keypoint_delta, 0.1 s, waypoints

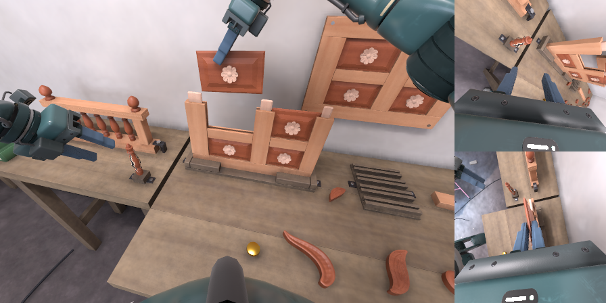R -15 139 470, -50 86 9, 22 2 98, 8. L -287 296 335, 44 79 43, 84 -53 12, 51. Base. Head 0 42. Camera 500, 0 67 74, 100 0 0

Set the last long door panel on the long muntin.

R501510500500498508496498492 L500499500 B500500500 E500499
